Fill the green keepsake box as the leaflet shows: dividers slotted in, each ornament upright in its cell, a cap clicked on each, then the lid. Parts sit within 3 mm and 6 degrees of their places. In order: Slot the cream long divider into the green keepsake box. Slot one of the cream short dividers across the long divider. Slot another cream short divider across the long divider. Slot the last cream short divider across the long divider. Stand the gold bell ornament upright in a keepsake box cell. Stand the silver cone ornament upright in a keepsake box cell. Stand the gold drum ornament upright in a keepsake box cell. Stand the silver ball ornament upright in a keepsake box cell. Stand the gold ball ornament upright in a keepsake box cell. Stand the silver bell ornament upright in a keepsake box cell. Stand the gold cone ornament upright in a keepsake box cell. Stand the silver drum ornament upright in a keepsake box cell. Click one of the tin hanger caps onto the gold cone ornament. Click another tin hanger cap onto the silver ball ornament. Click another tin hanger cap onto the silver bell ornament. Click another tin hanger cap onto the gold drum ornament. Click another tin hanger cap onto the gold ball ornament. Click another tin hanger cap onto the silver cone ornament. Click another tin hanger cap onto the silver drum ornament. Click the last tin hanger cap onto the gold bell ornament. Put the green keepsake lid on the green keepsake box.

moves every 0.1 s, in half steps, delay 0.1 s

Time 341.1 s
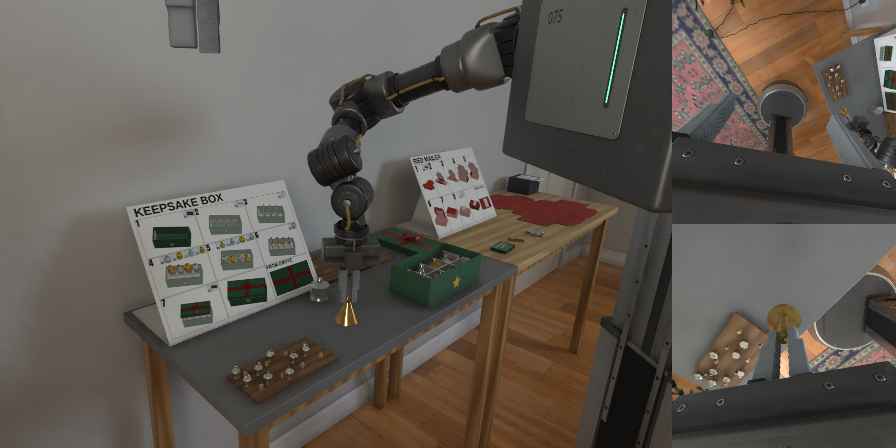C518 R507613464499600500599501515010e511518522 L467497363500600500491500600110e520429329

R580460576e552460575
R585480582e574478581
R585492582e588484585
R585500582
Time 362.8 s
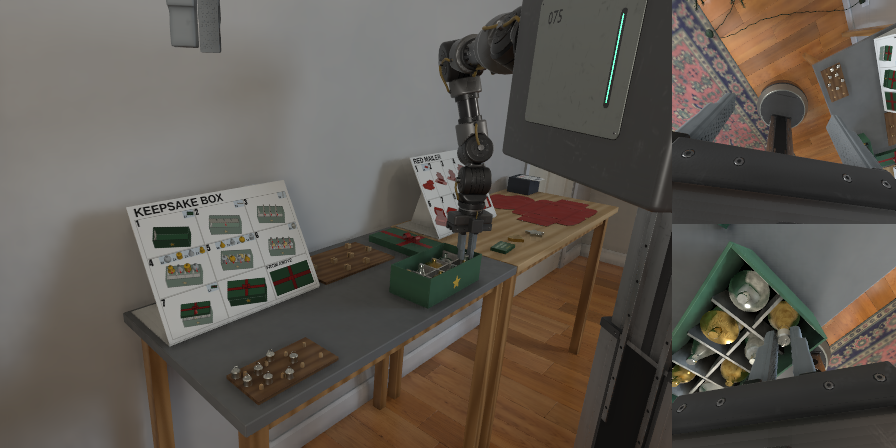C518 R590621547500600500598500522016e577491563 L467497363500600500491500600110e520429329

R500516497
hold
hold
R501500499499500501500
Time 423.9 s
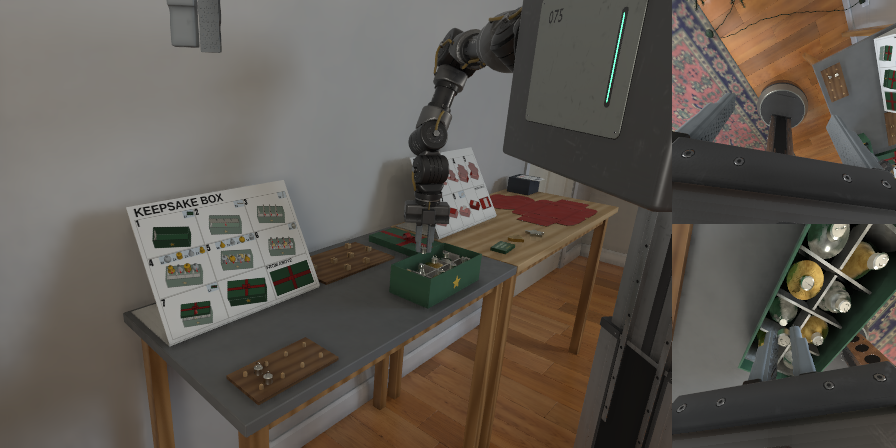C518 R558613536500600500600500495016e576488563 L467497363500600500491500600110e520429329

R499544501
R500538500
R500528500
R500520500
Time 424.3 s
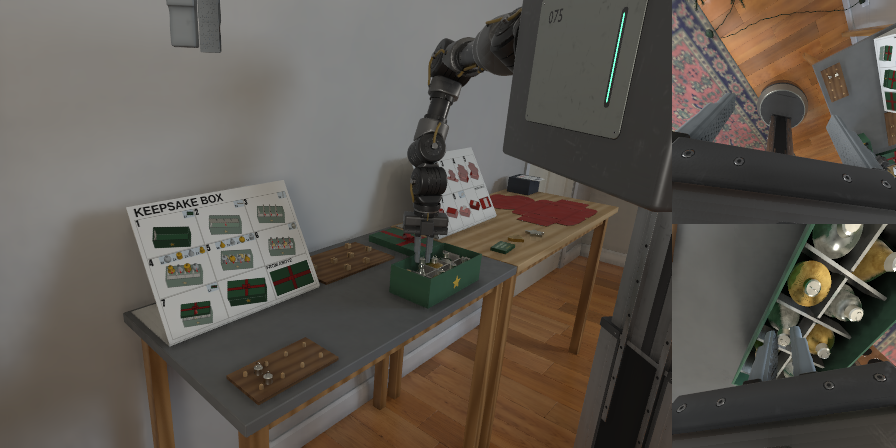C518 R558620537500600500600500495016e571494563 L467497363500600500491500600110e520429329

R501516499
hold
hold
R503498500
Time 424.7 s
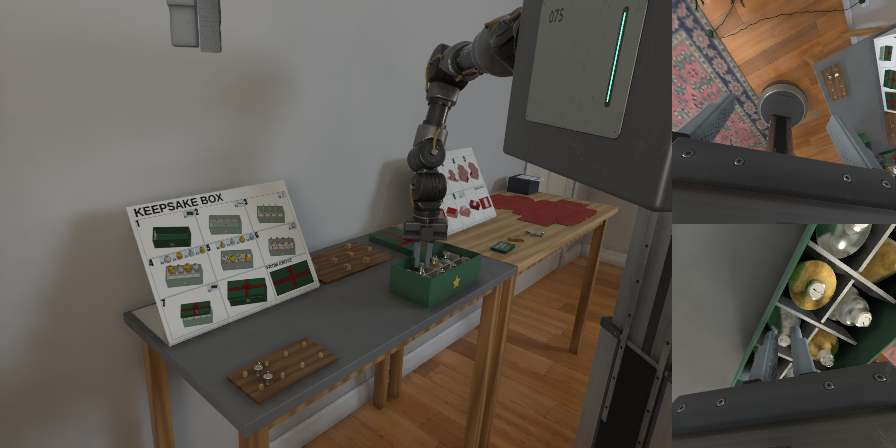C518 R558623537500600500600500495016e570497562 L467497363500600500491500600110e520429329

R503494500
R500488500
R499486499
hold
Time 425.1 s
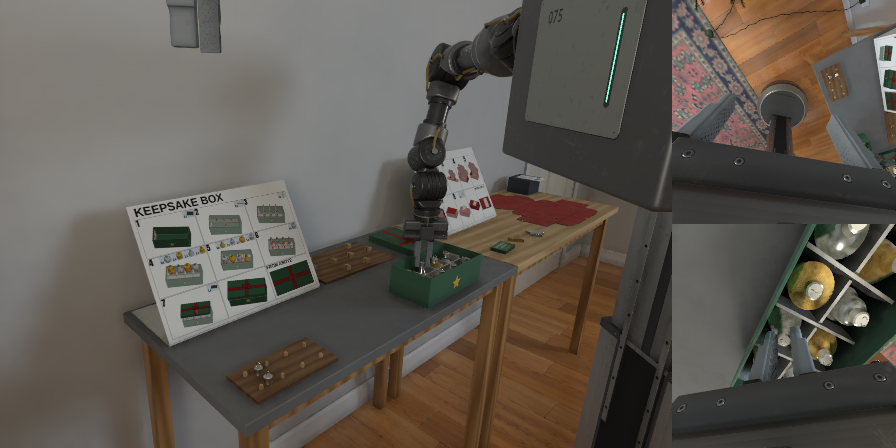C518 R558623537500600500600500495016e570496562 L467497363500600500491500600110e520429329

R501496499
hold
hold
R500508500
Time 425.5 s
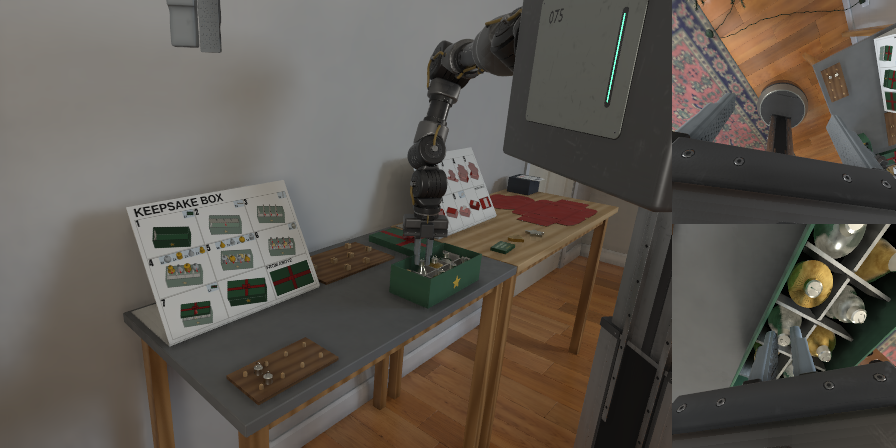C518 R558621537500600500600500495016e571495562 L467497363500600500491500600110e520429329

R501514499
hold
R501504499501500501515
R500500500501500501508
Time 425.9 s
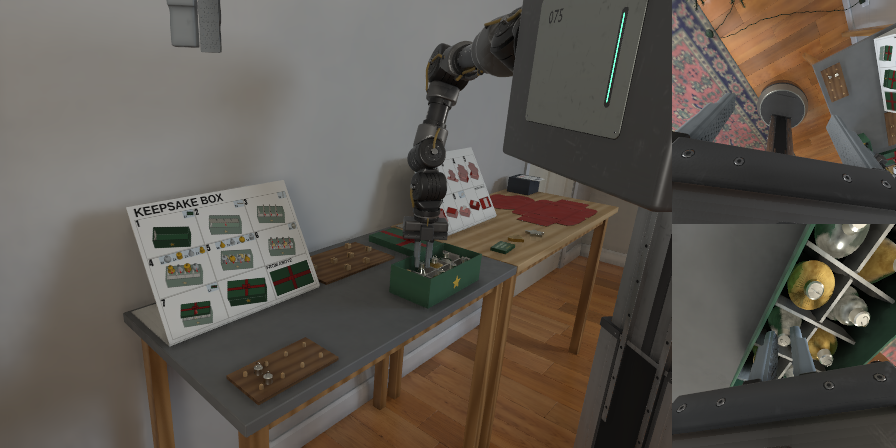C518 R558623537500600500600500495016e570496562 L467497363500600500491500600110e520429329

R501502499
hold
hold
hold
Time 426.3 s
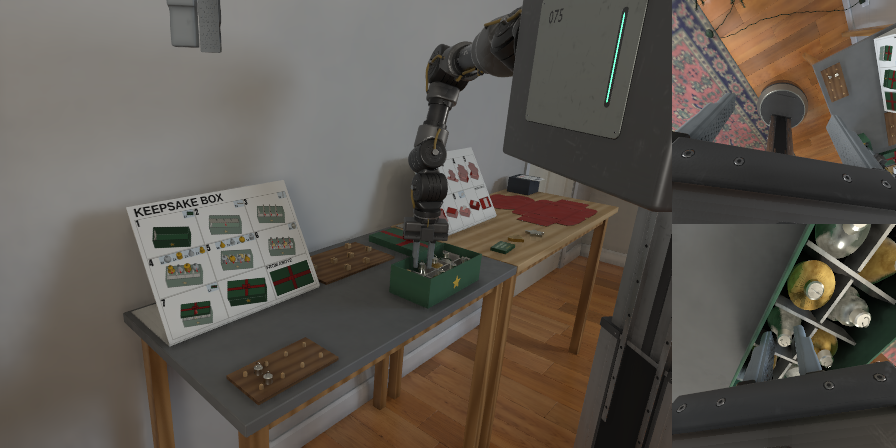C518 R558623537500600500600500495024e570497562 L467497363500600500491500600110e520429329

R500498500
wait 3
R500488500
R500470500
R500442500
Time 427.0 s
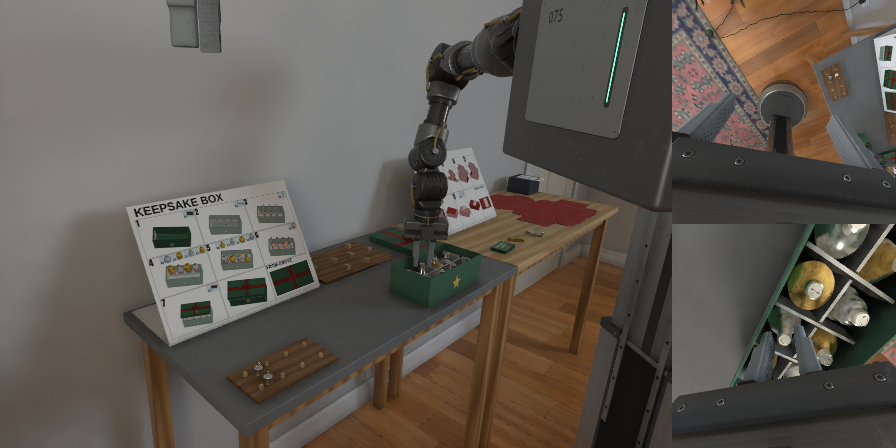C518 R558623537500600500600500495024e570496562 L467497363500600500491500600110e520429329

R497420494
R482416473500502500500
R462430448
R441462426
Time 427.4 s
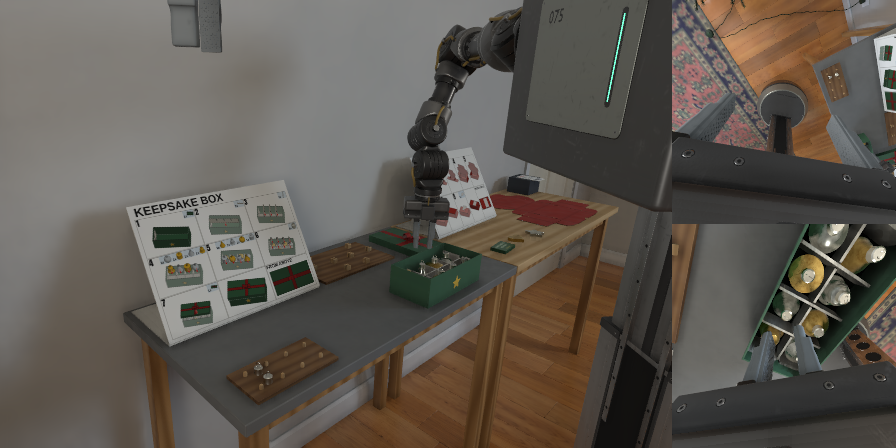C518 R556607533499600501600501494024e577486563 L468497363499600500491500600110e520429329

R430492414
R424508407499502499500
R424510407e400576473
R426508407500502500500e391568463
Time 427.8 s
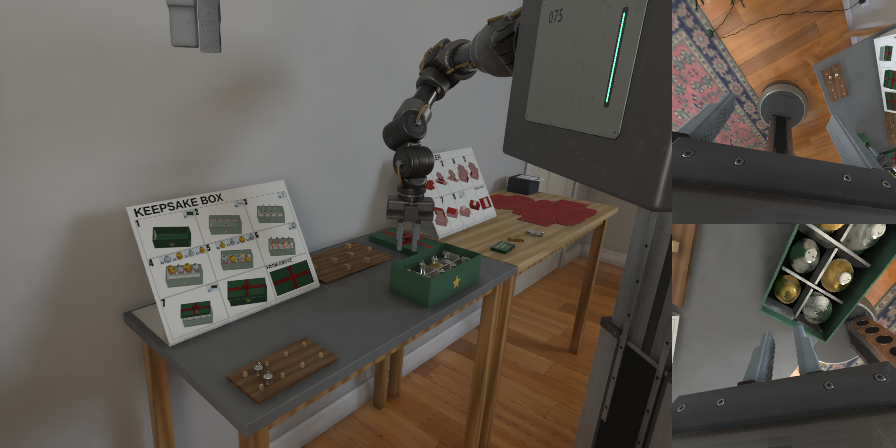C518 R542605517500600500600500493024e567495562 L467497363500600500491500600110e520429329

R428506406
R428508406500502500500
R428508406
R426508407500502500500
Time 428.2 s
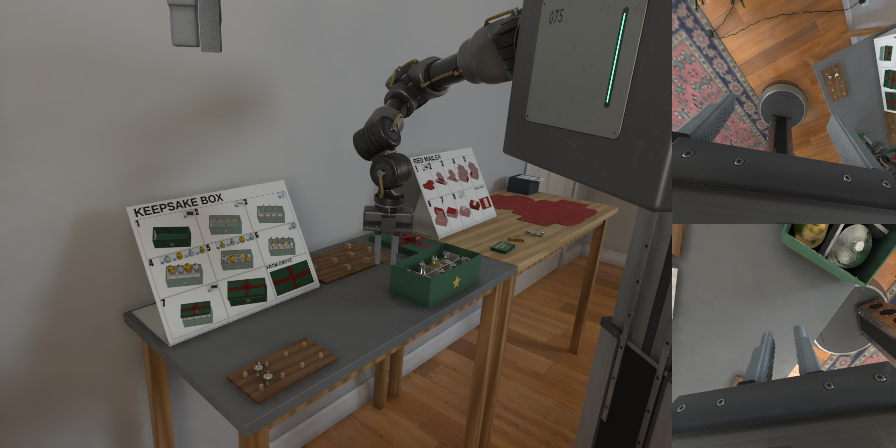C518 R529606500500600500600500492024e545508553 L467497363499600500491500600110e520429329

R426508407
R428508406
R429508407500502500500e406514409
R429508407e411502408
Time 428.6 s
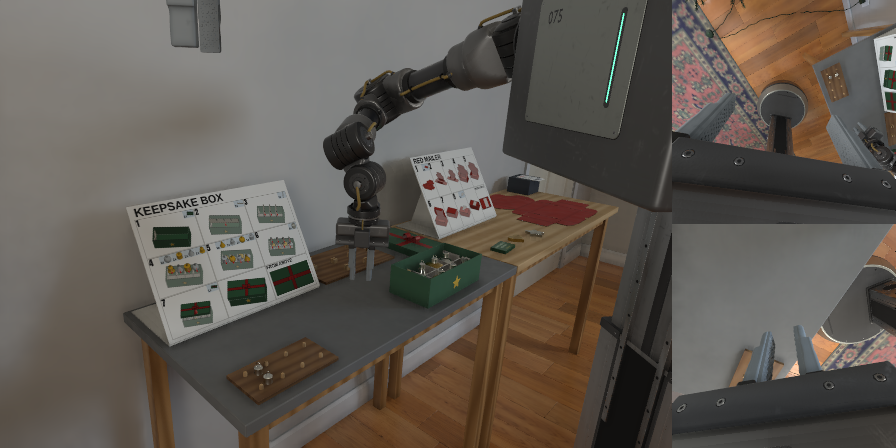C518 R512608479500600500600500491024e525517537 L467497363500600500491500600110e520429329

R428506409
R428506406500502500500e428500403
R428506409e434492400
R428506409501502501500e442494398
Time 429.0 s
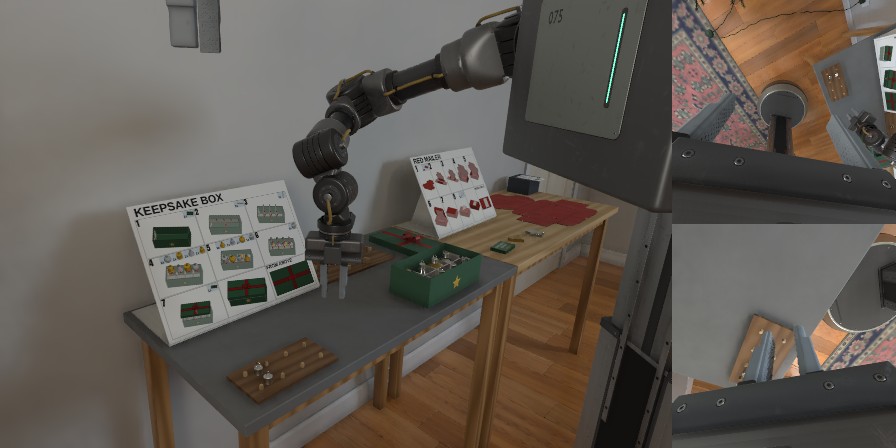C518 R498610461500600500599500489024e508517518 L467497363500600500491500600110e520429329

R428508409e455504400
R428508406e462506398
R428508409500502500500e469504400
R433506415e476502402
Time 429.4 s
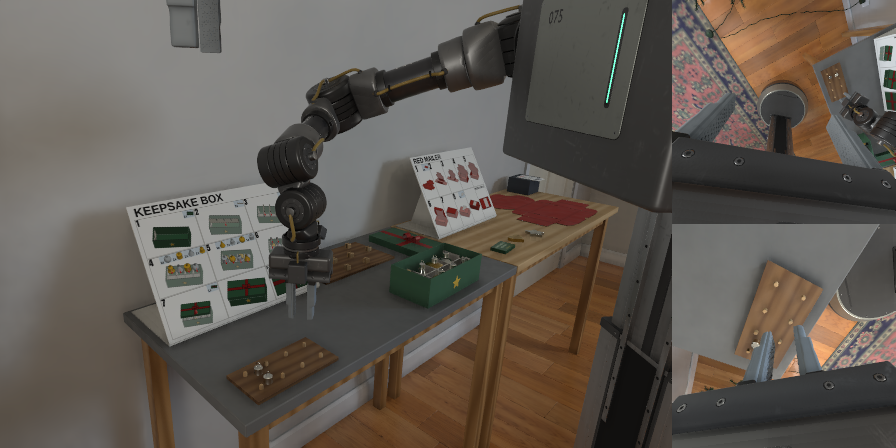C518 R483612442500600500599500489024e498517498 L467497363500600500491500600110e520429329

R439506423e483500409
R456504445
R473502465
R488500484
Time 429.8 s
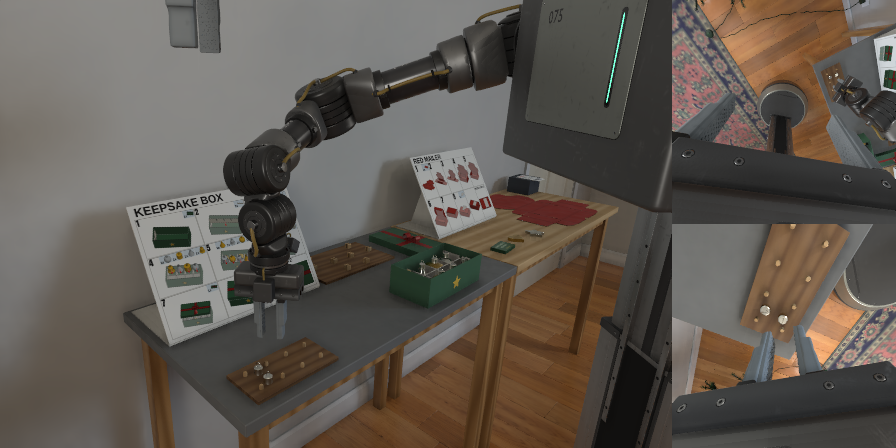C518 R472613429501600501599500488024e494517479 L467497362500600500491500600110e520429329

R496498496499502501500
hold
hold
R501500499
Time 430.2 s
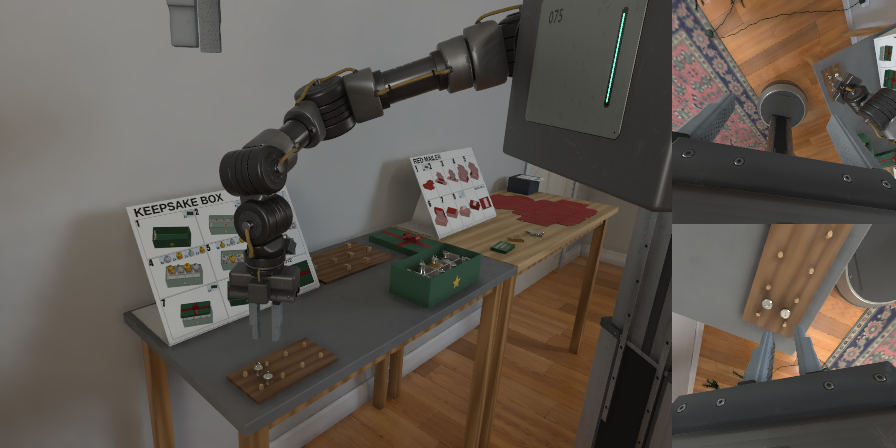C518 R471613428500600500599500487024e494517477 L467497363500600500491500600110e520429329

R501504499500502500500
R501512499500506500500
R501534499500508500500
R503562497500510500500
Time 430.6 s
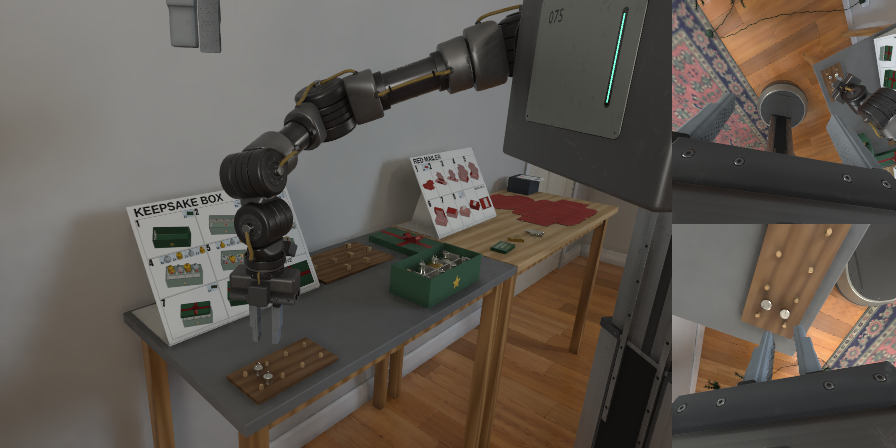C518 R471614427500600500599500485024e494518477 L467497363500600500491500600110e520429329

R503580497
R500580500
R500566500
R501546501
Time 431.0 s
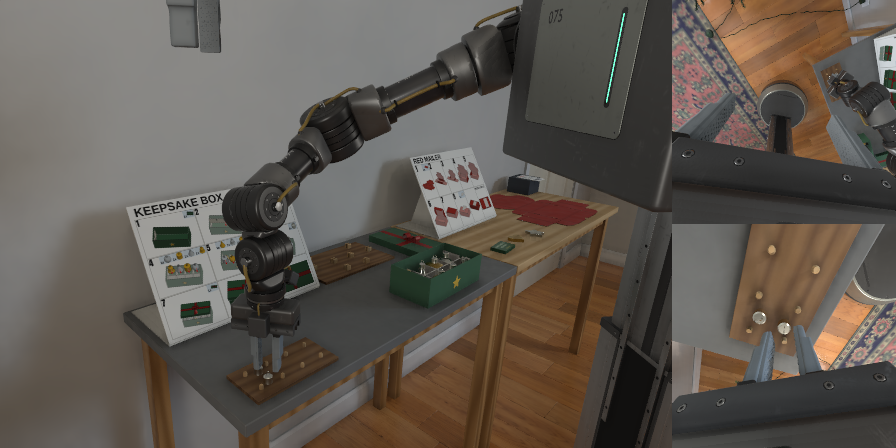C518 R471630427500600500598500481024e497527472 L467497363500600500491500600110e520429329

R501524499
R500508500
R500502500
hold
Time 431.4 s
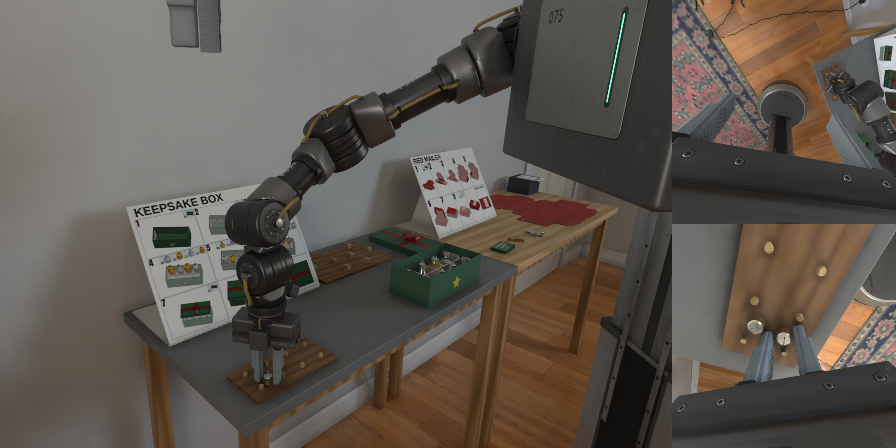C518 R471634427500600500598500481024e499531469 L467497363500600500491500600110e520429329

R500500500501502501476
hold
R501500499500500500500
hold
hold
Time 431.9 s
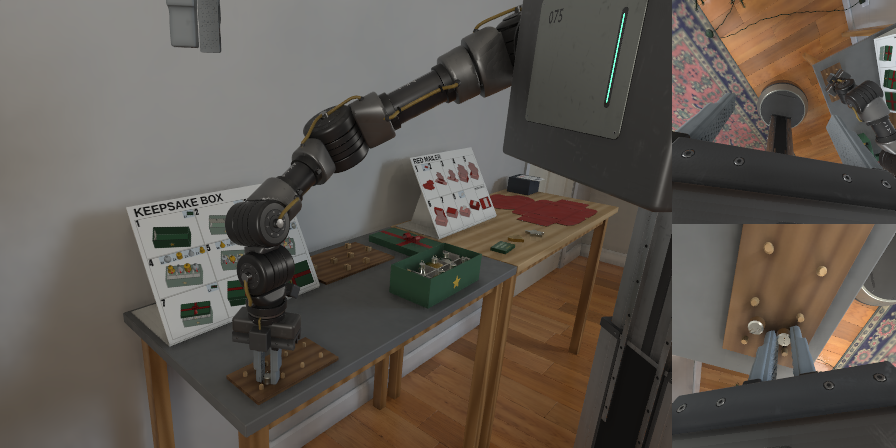C518 R471634427500600500598500481016e499531469 L467497363500600500491500600110e520429329

hold
R500486500
R500470500
R500440500
R501416501e476448530
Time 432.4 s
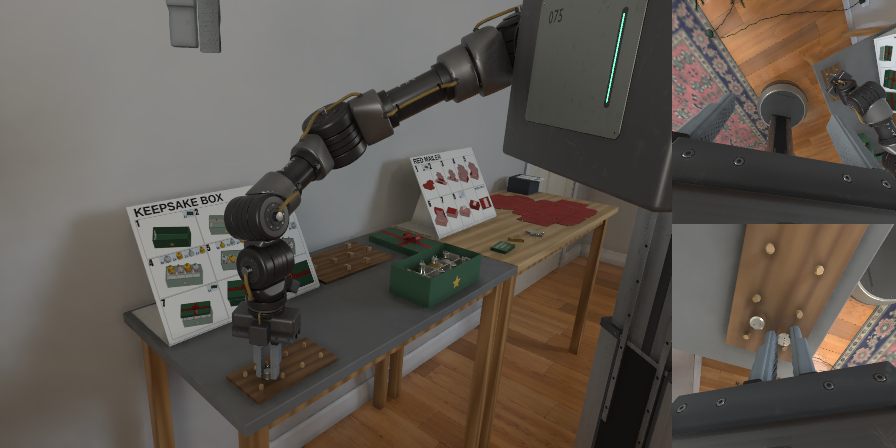C518 R471631427500600500598500481016e498529470 L467497363500600500491500600110e520429329

R508394509e476436547
R522390520e479434556
R543408542500504500500e486434573
R562432563501510499500e495436582
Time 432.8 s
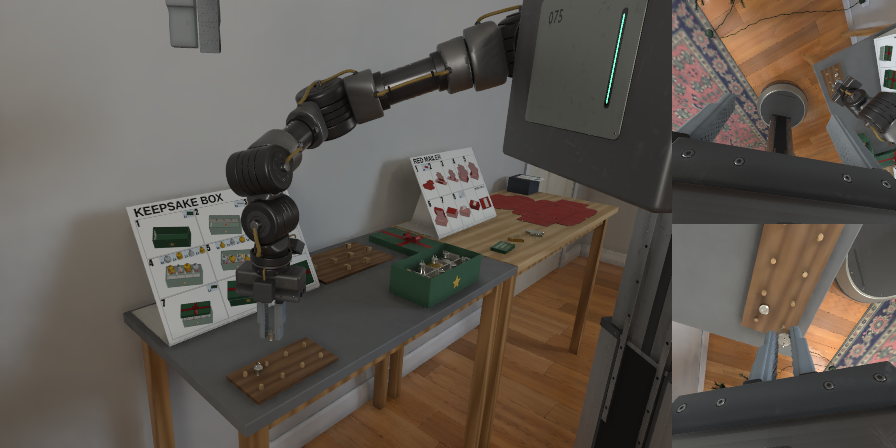C518 R474610430499600500598501480016e494518480 L467497363500600500491500600110e520429329

R577466579500512497500e507456587
R585490585500512497500e520482591
R587506586500512497500e531504591
R587510586500512497500e538510590
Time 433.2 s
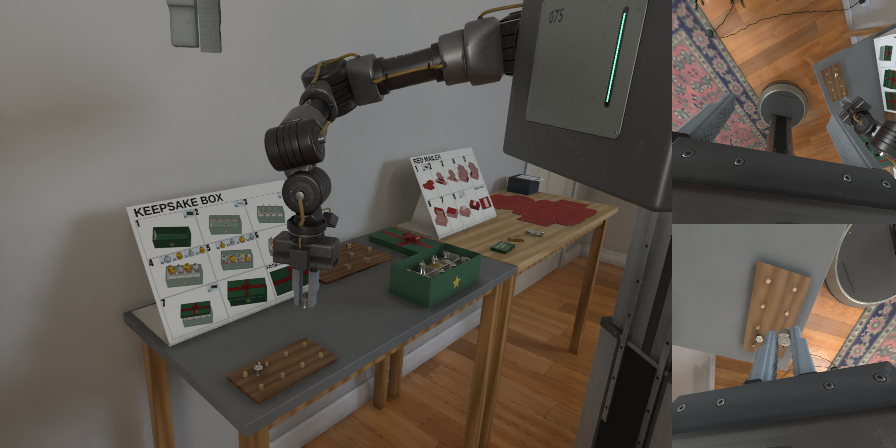C518 R489604445499600500596501473016e495509497 L467497363500600500491500600110e520429329

R587510586500512497500e543508589
R585510585500512500500e548508586
R585510585500512500500e554508587
R587510586500512500500
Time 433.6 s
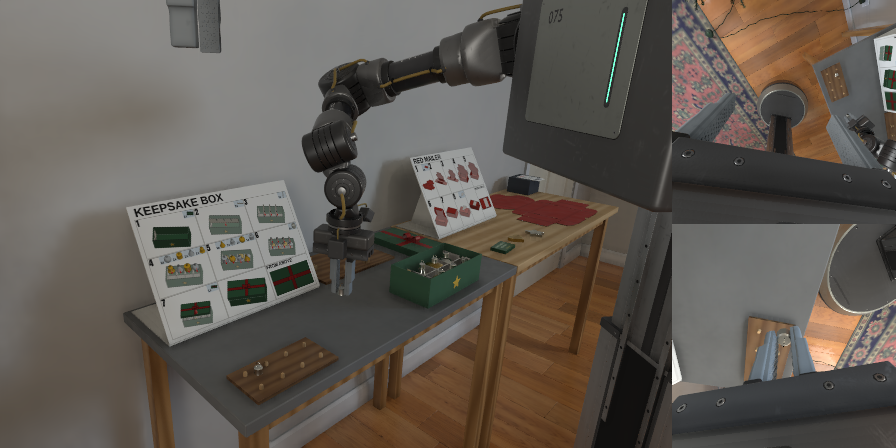C518 R504606460499600500594501466016e504511515 L467497363500600500491500600110e520429329

R585510585500512500500
R587510586501512499500
R584510583499512499500
R582510585500510500500
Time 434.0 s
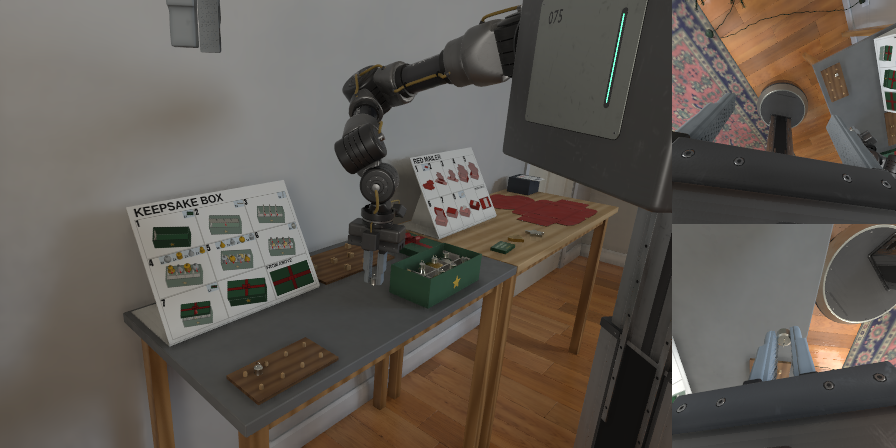C518 R521608477499600500591501458016e518512533 L467497363500600500491500600110e520429329

R584510586500510500500
R587508586500512500500
R585508585500512500500
R584508583500512500500
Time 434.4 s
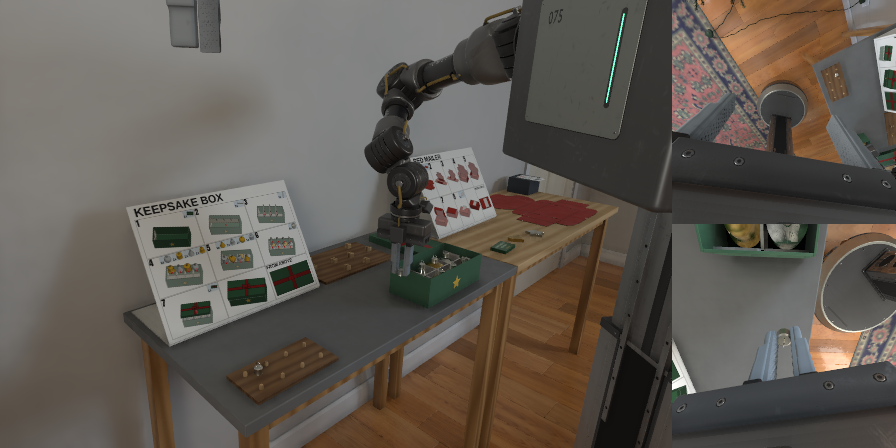C518 R540610497500600500586500450016e539510550 L467497363500600500491500600110e520429329

R578508580500510500500
R571508573500510500500
R554504554499508501500
R534502534
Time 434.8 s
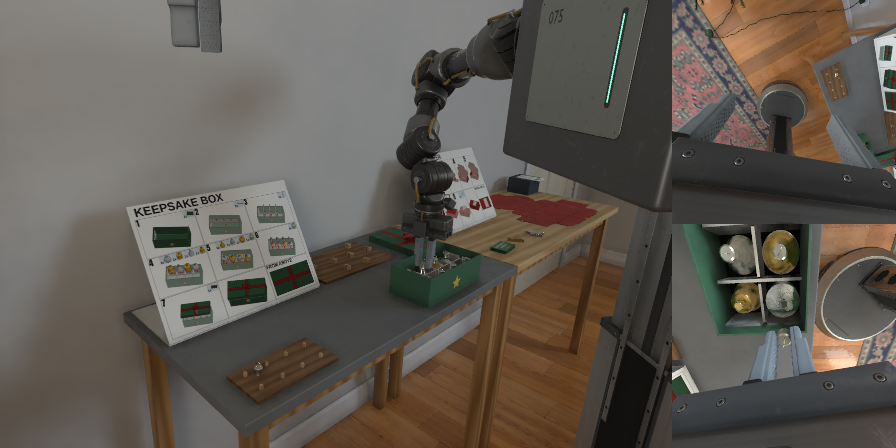C518 R555612512500600500583500444016e561501560 L467497363500600500491500600110e520429329

R515502516500502500500
hold
R499500499
hold
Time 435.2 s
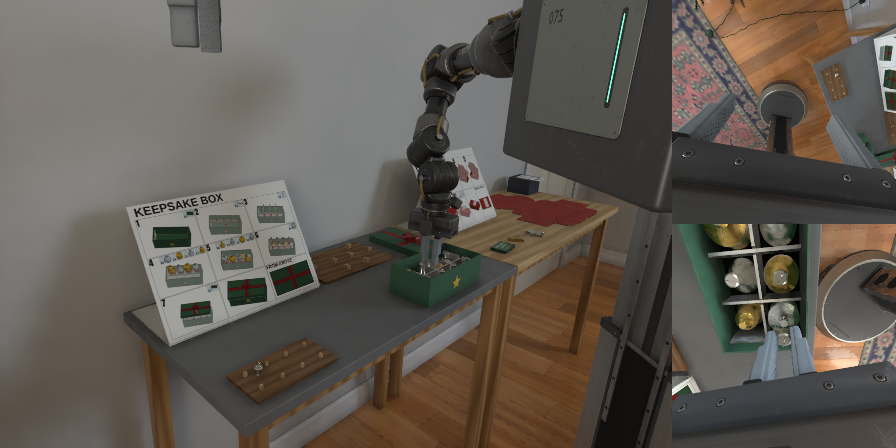C518 R558612515500600500582500442016e567498562 L467497363500600500491500600110e520429329

hold
hold
R500510500
R500520500
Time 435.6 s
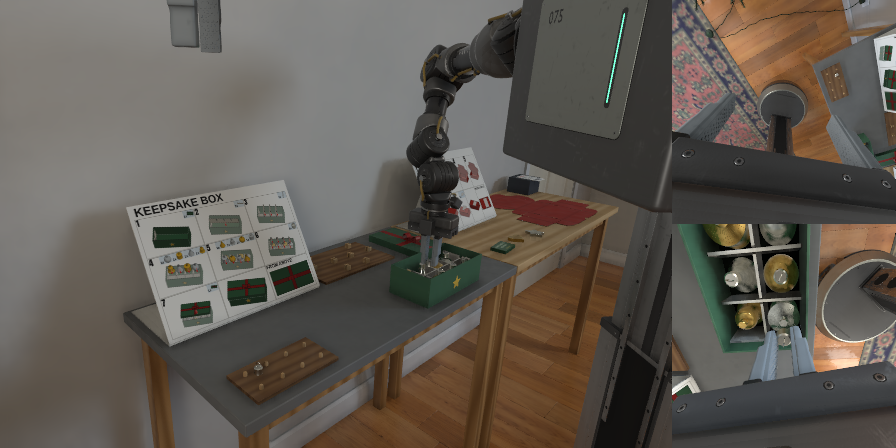C518 R558612515500600500582500442016e567498562 L467497363500600500491500600110e520429329

R500534500
R500544500
R501540499
R503528500
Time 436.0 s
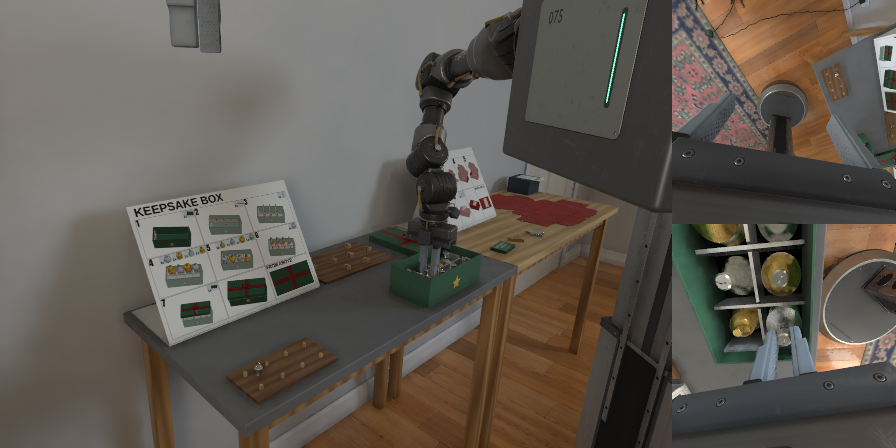C518 R558619515500600500582500442016e564502560 L467497363500600500491500600110e520429329

R503520500
R500516500
hold
hold
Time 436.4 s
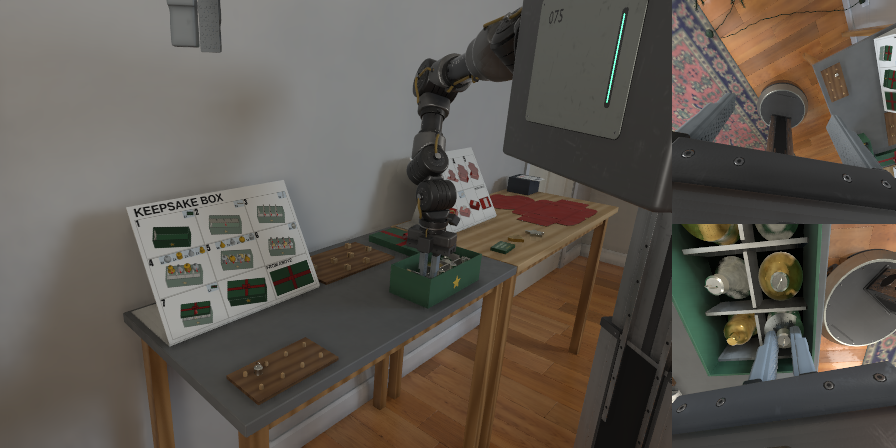C518 R558623515500600500582501442016e562505559 L467497363500600500491500600110e520429329

R501500499
R501494499
R500488500
R500486500
R501490499
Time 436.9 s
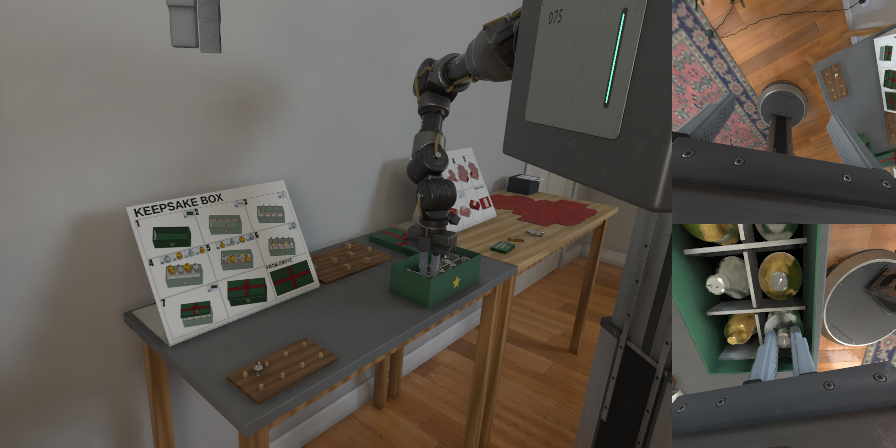C518 R558622515500600500582500442016e562505560 L467497363500600500491500600110e520429329

hold
hold
hold
hold
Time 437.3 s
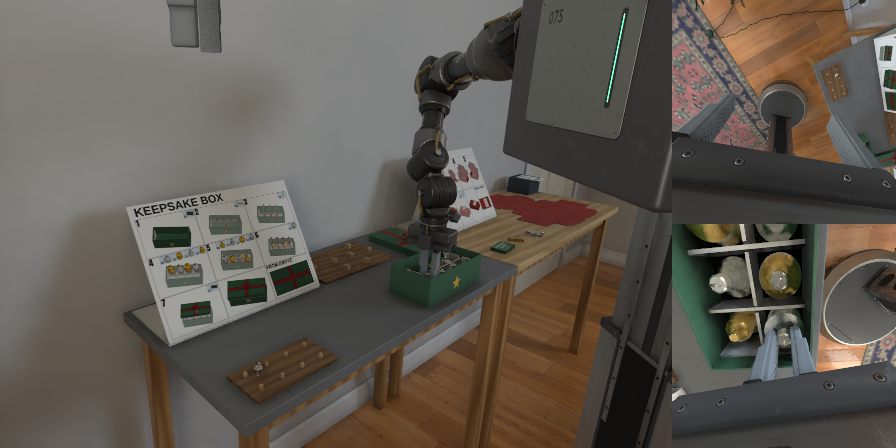C518 R558621515500600500582500442016e563504560 L467497363500600500491500600110e520429329

R500508500
R501514499
R501512499
R501506499500500500515
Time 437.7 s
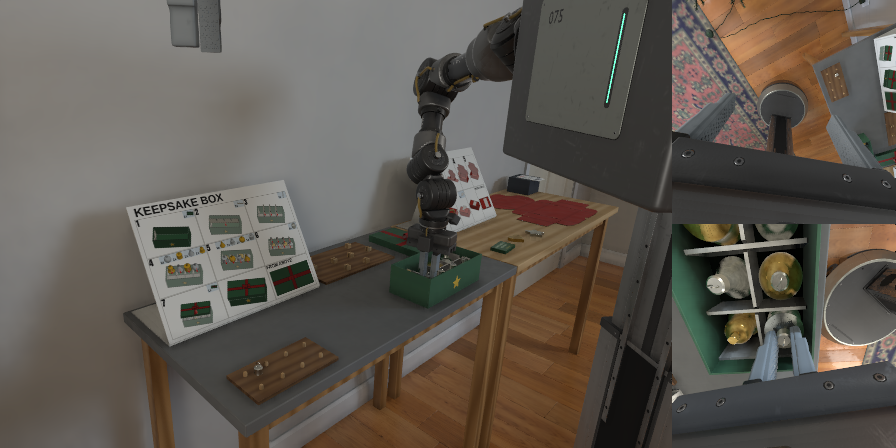C518 R558623515500600500582500442016e562505559 L467497363500600500491500600110e520429329

R500502500500500500508
hold
hold
hold
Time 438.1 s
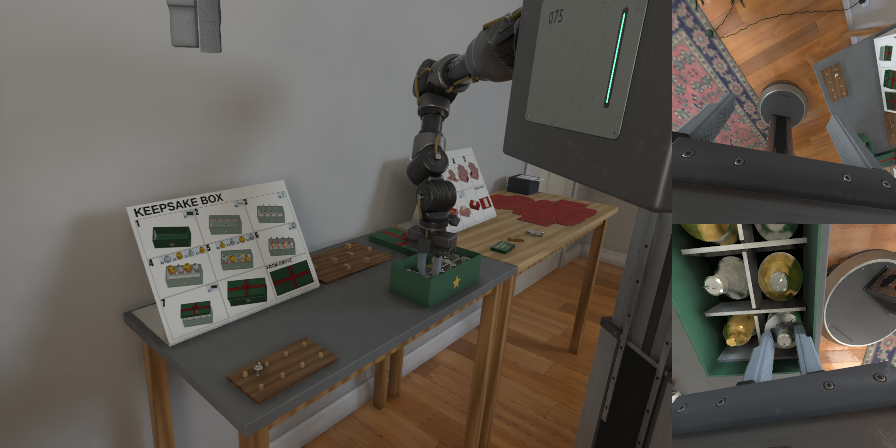C518 R558624515500600500582500442024e562506559 L467497363500600500491500600110e520429329

hold
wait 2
R501486499
R501468499
R497438497
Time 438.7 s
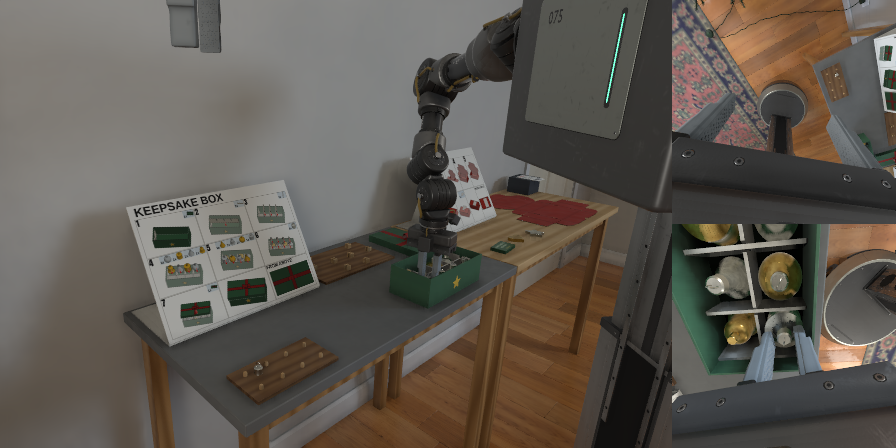C518 R558622515500600500582500442024e562505559 L467497363500600500491500600110e520429329

R492422491
R463436466
R434466441
R412490424e392554461
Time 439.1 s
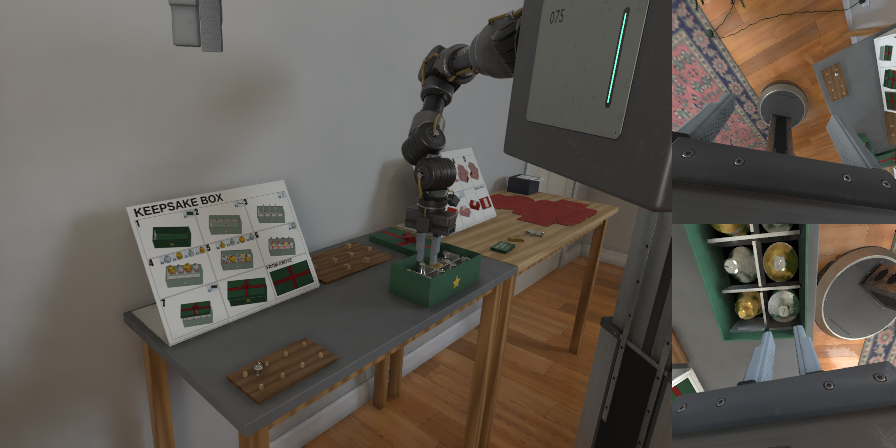C518 R554609511499600500582501442024e565498561 L468497363499600500491500600110e520429329

R405502419e373554447
R406504418e372548437
R412504418e379540427
R412504418e386530423
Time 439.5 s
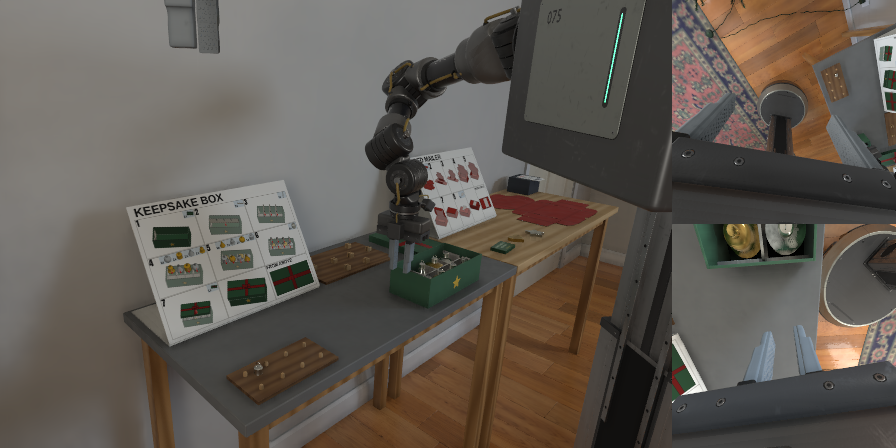C518 R535609495500600500582500442024e543508552 L467497363500600500491500600110e520429329

R409504418
R409504418
R409504418
R409504418
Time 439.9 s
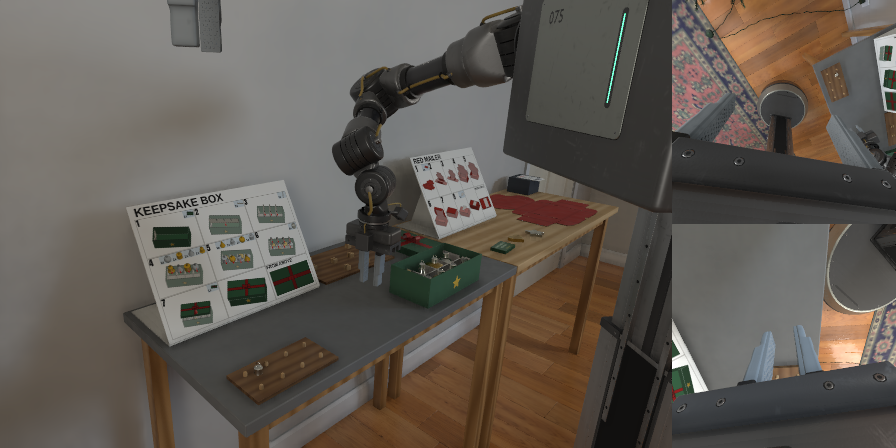C518 R517610479500600500582500442024e522514536 L467497363499600500491500600110e520429329

R410504420
R412504418e439504415
R410504420e443500413
R409504418e449498411
